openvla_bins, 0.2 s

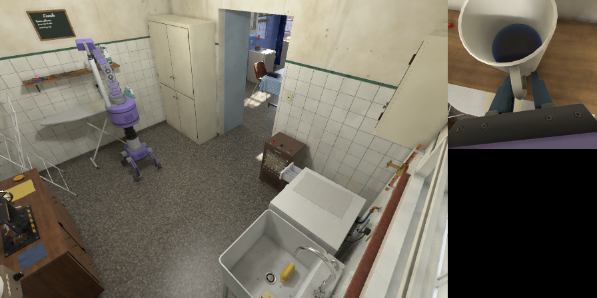R -1760 -1117 2744, -51 48 71, 43 -57 70, 32. Base. Camera 2241, 1 -78 -63

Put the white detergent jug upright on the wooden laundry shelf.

128 128 128 128 128 128 102 128 128 128
